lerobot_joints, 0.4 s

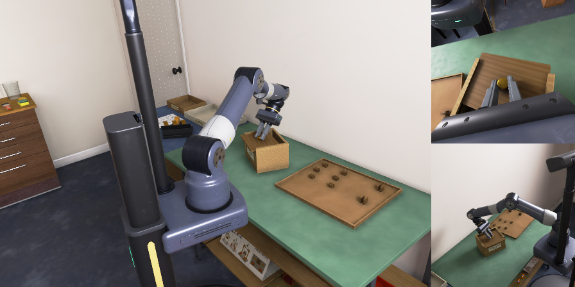R joints -35 71 38 12 109 -164, 450 323 137, -62 -19 -76, -31 95 1, 22. Torso joints 562. Base. Camera -238 -882 782, 33 84 -43, 91 -40 -9
{"j1.pos": -34.6, "j2.pos": 71.0, "j3.pos": 38.4, "j4.pos": 11.9, "j5.pos": 109.3, "j6.pos": -163.7, "grip.pos": 20, "t1.pos": 562.0, "forward.pos": 0.0, "left.pos": 0.0, "turn_left.pos": 0.0}

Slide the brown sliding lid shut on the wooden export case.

{"j1.pos": -33.1, "j2.pos": 73.8, "j3.pos": 32.6, "j4.pos": 11.0, "j5.pos": 112.7, "j6.pos": -164.4, "grip.pos": 0, "t1.pos": 562.1, "forward.pos": 0.0, "left.pos": 0.0, "turn_left.pos": 0.0}
